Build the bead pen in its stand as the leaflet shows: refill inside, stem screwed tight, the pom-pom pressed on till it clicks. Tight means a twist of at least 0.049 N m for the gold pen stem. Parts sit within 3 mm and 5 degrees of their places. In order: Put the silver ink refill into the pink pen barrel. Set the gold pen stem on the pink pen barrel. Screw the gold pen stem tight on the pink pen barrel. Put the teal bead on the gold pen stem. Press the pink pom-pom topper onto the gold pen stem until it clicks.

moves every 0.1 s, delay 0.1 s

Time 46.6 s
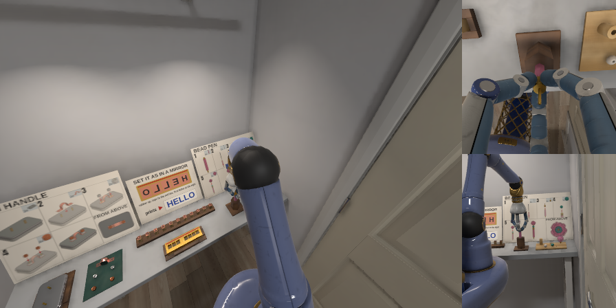C536 R505655381500600500600500494008t500489646i512504646m489507646e511551310

hold
hold
hold
hold
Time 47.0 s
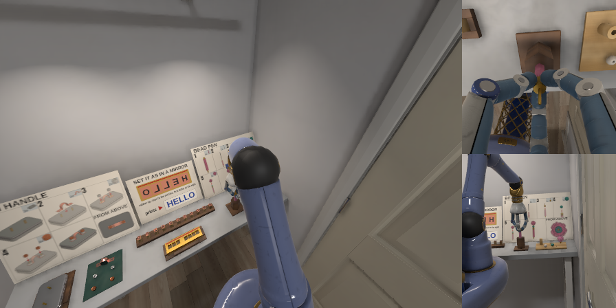C536 R505655381500600500600500494008t500489645i511504646m489507646e511551310

Ri476499487m517484487
Rt500509495i485496492m512490492
R501499499500500500500t500502499i496500499m503497499
R501499499500499500500t500499500i501500500m500501500
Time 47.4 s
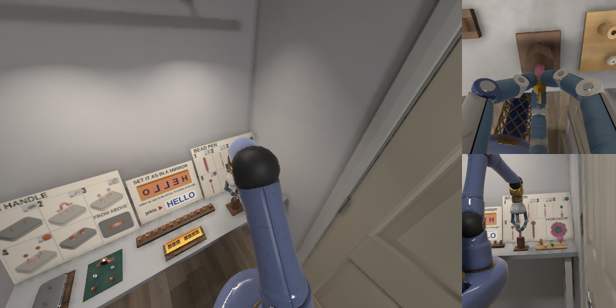C536 R505655381500600500600500495009t500488646i511504646m488507646e511551310

Rt500499500i501501500m499501500
R500498500500496500500t500499499i501502499m498501499
R500491500500488500500t500498499m497501499
R502483501500480500500t500494500i505505500m494503500
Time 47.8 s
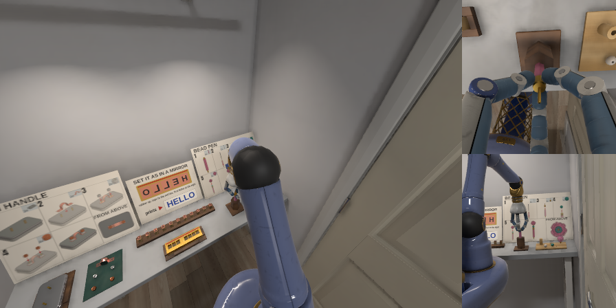C536 R505654380500600500600500500014t500486646i514505646m487508646e512551309

R507475504500470500500t500493501i505505501
R516476508500462500500m496502501
R532486517501459499500
R544500523500459499500
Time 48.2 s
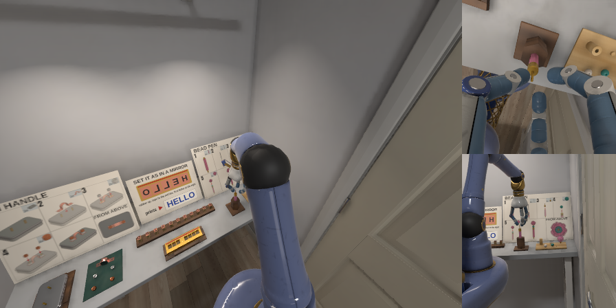C536 R510645383500600500589500546026t500479646i519510646m482511646e518550310

R548510526500459500500i500501500
R547516525500459500500
R544521523501459499500
R541525522501459499500
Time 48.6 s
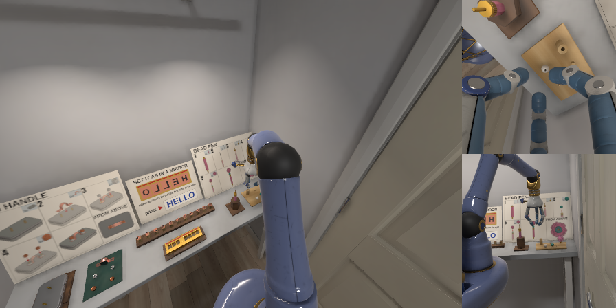C536 R530650394500600499547501588027t500478646i519511647m481511646e528556320

R534528518501460499500
R525529514501461500500
R514525508501467500500
R507518504501476499500
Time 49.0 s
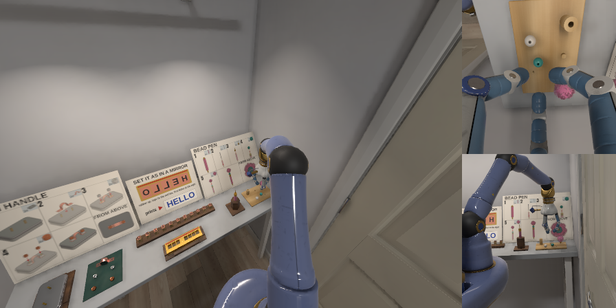C536 R543662401500600499490501600027t500478646i519511647m481511646e537564328

R502509501501488499500
hold
hold
R498507499
